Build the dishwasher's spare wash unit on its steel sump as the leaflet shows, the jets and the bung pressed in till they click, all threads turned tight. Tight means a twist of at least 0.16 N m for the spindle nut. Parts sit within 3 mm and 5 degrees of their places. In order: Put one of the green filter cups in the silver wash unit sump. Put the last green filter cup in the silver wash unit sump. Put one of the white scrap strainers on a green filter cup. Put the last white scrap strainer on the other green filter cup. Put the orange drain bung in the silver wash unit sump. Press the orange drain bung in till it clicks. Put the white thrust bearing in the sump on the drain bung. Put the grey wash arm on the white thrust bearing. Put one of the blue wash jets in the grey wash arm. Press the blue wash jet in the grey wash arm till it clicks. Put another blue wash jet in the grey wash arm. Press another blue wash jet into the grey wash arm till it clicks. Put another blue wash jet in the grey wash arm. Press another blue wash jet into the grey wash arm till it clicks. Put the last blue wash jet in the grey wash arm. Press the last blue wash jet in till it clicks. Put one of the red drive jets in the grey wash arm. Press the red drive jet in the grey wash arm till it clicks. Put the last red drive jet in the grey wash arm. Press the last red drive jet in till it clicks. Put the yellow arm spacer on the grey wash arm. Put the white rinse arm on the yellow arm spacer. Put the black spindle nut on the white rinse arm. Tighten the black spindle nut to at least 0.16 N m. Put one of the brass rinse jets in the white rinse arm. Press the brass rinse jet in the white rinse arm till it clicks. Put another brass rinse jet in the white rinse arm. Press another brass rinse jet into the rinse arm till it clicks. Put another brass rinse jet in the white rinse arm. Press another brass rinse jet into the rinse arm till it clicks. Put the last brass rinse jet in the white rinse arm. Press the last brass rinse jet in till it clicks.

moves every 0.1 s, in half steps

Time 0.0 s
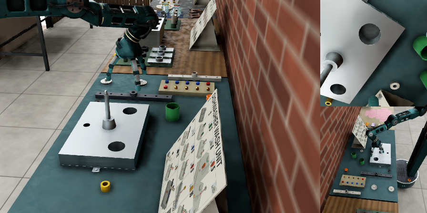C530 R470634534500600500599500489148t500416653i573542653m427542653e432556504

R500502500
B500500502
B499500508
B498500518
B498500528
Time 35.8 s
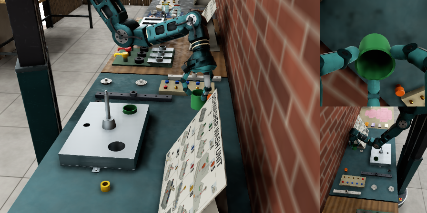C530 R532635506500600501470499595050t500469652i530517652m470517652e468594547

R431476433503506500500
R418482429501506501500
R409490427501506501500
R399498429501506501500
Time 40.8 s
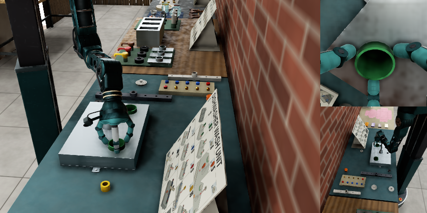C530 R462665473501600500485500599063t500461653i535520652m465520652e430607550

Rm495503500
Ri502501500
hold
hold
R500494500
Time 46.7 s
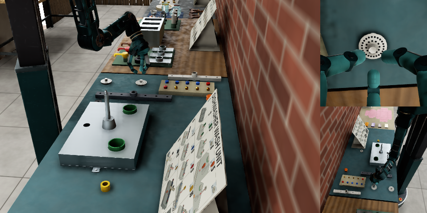C530 R475663620500600500425500566026t500478651i518511651m482510651e429608574

R503556506
R501554504i502501501m498501501
R501542501
R500526500
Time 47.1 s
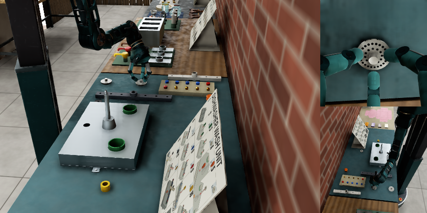C530 R475672621500600500425500566034t500475653i521512652m478513652e430607575

hold
hold
R500502500
hold
Rt500505500i496498500m505497500
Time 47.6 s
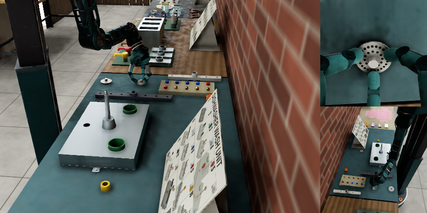C530 R475674621500600500425500566034t500475653i522513652m478513653e430607575

hold
Rt500505500i496497500m505497500
Rt500505500i496497500m505497500
Rt500505500i496498500m505497500
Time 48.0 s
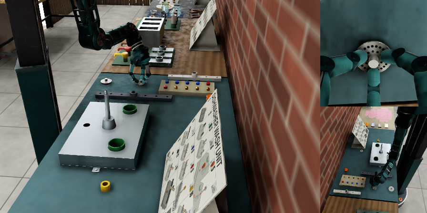C530 R475674621500600500425500566022t500481653i517510653m483510653e430607575

Rt500505500i496497500m505497500
Rt500505500i495497500m505497500
Rt500505500m505497500
Rt500501500i495497500m505497500
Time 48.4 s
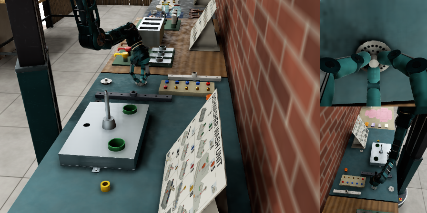C530 R475674621500600500425500566011t500486653i513507653m489507654e430607575

Rt500504498i495497497m505497497
Rt500512493i485491490m515491490
Rt500520488i477487483m524486482
R500494500t500522487i475485481m526485480
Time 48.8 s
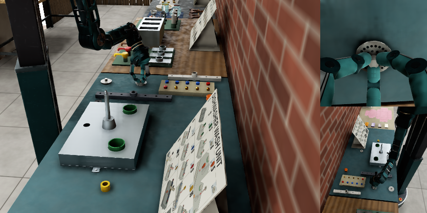C530 R475674620500600500425500566008t500488652i511506652m490506652e430607575

R503476500t500521488
R511460489500506500500t500520488
R526450469500514500500
R539448442499522499500
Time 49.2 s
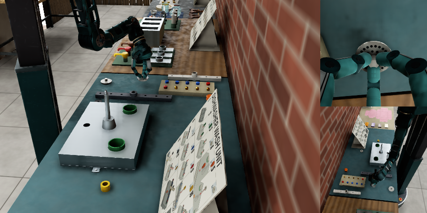C530 R479665616500600500429500571007t500488652i511506652m490506652e430607574

R549452415499530499500
R549460396500536500500
R543466384500540500500
R532472379500544500500
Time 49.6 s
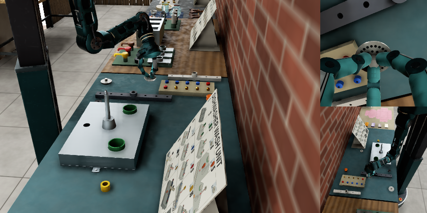C530 R487657598500600501447500585007t500488652i511506652m490506652e429608569

R519474374499544499500
R506478373497544500500
R495482373497546500500
R481484373497548500500
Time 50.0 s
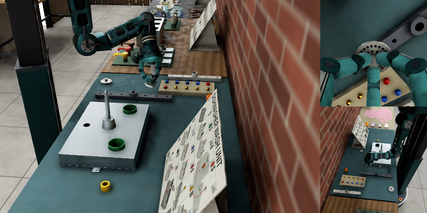C530 R489652568500600501481499598007t500488652i511506652m490506652e425608564

R468484374499548499500
R456488378497548500500
R443492388497548500500
R437496402497546500500
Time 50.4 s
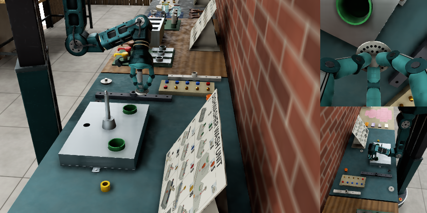C530 R479649544501600501515499599007t500488652i511506652m490506652e418608564

R440500422499540501500
R449508443499532501500
R462514464499522501500
R478516480499514501500
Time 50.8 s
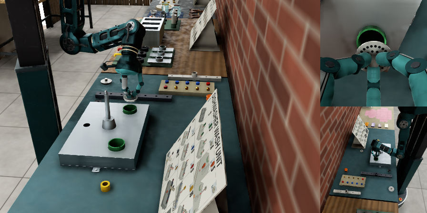C530 R469650533501600501535499594007t500488652i511506652m490506652e413608567

R489510491
hold
hold
hold
R503518500
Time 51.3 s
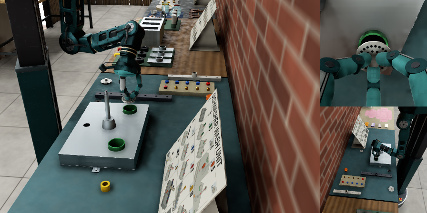C530 R468651533500600500537500593007t500488652i511506652m490506652e413608567

R504534499
R503536500
R500528500
R500522500
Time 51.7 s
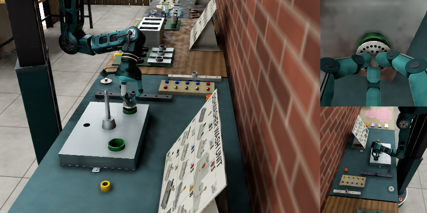C530 R469657533500600500537500593007t500488652i511506652m490506652e412608567

R500518500
R500516500
R500514500
hold
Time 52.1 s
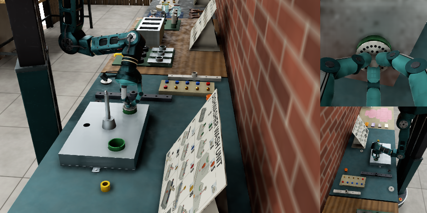C530 R469660533500600500537500593007t500488652i511506652m490506652e412607567

hold
hold
Rt500510495i487492493m513492492
Rt500500501i499500500m501500500
Rt500499500i501500500m499500500
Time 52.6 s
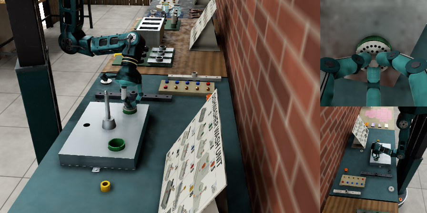C530 R469660532500600500537500593008t500487652i511506652m490506652e412607567

Rt500499499i501501499m499501499
Rt500499499i501501499m499501499
Rt500498499i502501499m498501499
Rt500491500i508504500m491505500
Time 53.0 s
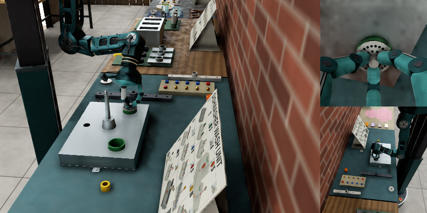C530 R469660532500600500537500593014t500485652i514508652m488507652e412607567

Rt500490500i508505500m490506500
Ri507504501
hold
hold
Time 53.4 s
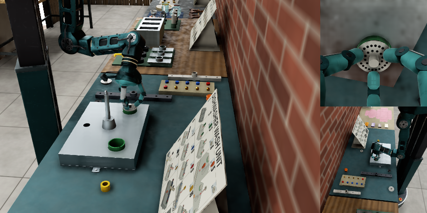C530 R469660532500600500537500593034t500475652i522512652m478513652e412607567

hold
R501494501
R503478500499498499500
R514464509499492499500
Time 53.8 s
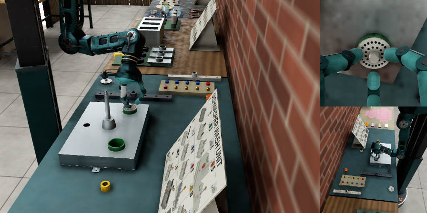C530 R469657533501600499536500593034t500475652i522513652m478513652e412607567

R528460526499480499500
R542466551499466499500
R548478577499456499500
R545490599500448500500
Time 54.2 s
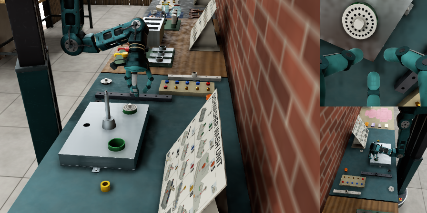C530 R478650545502600498511502599034t500475652i522513652m478513652e414608564

R537496615500444500500
R525502625501442499500
R510506627503442500500
R495510626503442500500
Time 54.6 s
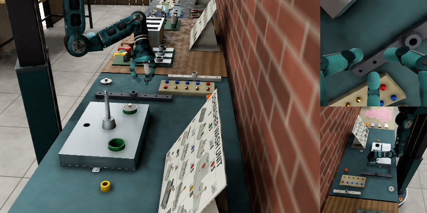C530 R482650570502600499469502595034t500475652i522513652m478513652e417608561

R481512626503442500500
R465514621503442500500
R453516617503442503500
R438518611503444503500
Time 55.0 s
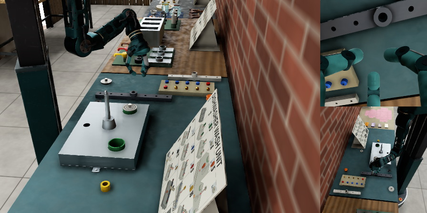C530 R475653595502600500434502575034t500475652i522513652m478513652e419608559

R427518606501444501500
R415520596501444501500
R406520584503444503500
R399522571501444504500
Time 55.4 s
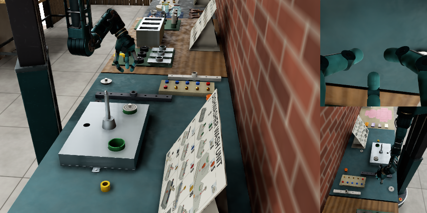C530 R457656615502600500410501543034t500475652i522513652m478513652e422608559

R394522560500446503500
R399520546500452503500
R411518532501460501500
R431514518501468504500
